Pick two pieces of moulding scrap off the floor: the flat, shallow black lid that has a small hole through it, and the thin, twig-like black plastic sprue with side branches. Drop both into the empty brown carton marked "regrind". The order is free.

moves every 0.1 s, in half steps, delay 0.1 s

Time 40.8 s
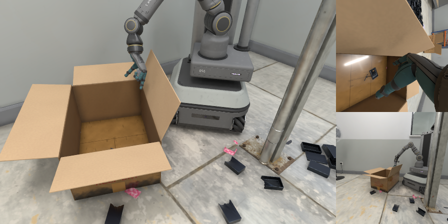C535 R472611459455588485574527438058t513491604i513587604m505537562e525509503

Rt500499500
hold
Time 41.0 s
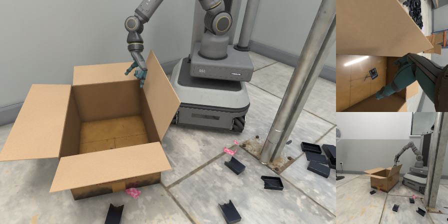C535 R473610460455588485574527438059t512490603i513587605m505537562e526508504

hold
hold
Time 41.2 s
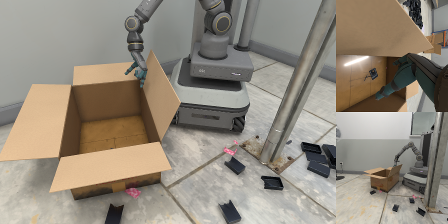C535 R473610460455588485574527438060t513490603i513587605m505537562e526508504

hold
hold
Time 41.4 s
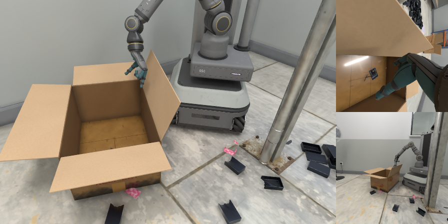C535 R473610460455588485574527438059t513490603i513587605m505537562e526508504

hold
hold
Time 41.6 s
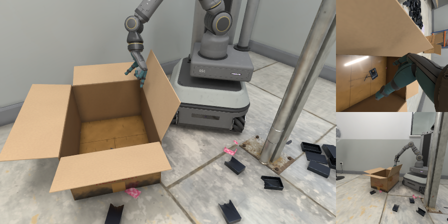C535 R473610460455588485574527438059t513490603i513587605m505537562e526508504

hold
hold
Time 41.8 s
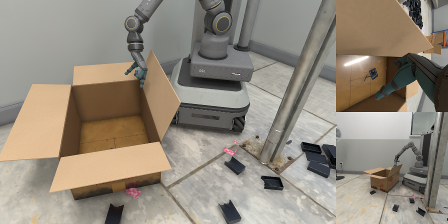C535 R473610460455588485574527438059t513490603i513587605m505537562e526508504

done
